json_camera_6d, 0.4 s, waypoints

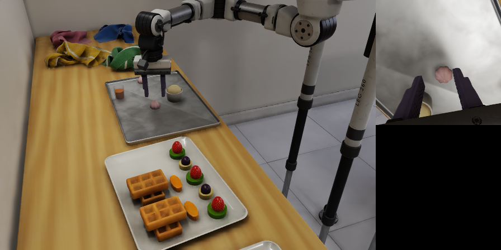R -107 -106 1096, 2 83 55, -100 2 0, 43. Base. Camera 583, -2 -84 -55
{"arm": {"position": [-0.107, -0.106, 1.096], "rotation": [0.007, 0.550, -0.835, -1.000, 0.019, 0.004], "gripper": 0.043}, "base": [0.000, 0.000, 0.000]}

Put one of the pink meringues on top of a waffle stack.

{"arm": {"position": [-0.114, -0.106, 1.122], "rotation": [0.007, 0.553, -0.833, -1.000, 0.018, 0.004], "gripper": 0.043}, "base": [0.000, 0.000, 0.000]}
